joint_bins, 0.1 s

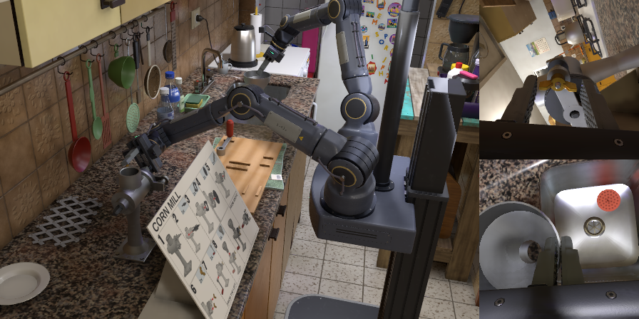R joints 15 17 -33 83 25 53 -60, 477 -525 209, 50 7 -86, 1 -100 -8, 4. L joints -19 77 -32 49 -74 93 2, 641 339 175, -3 100 -1, -46 -2 -89, 46. Torso joints 551. Base. Camera 68 1459 853, 21 -86 -46, -97 -25 3

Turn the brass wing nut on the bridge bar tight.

128 128 128 128 128 128 128 0 128 128 128 128 128 128 127 106 128 128 128 128
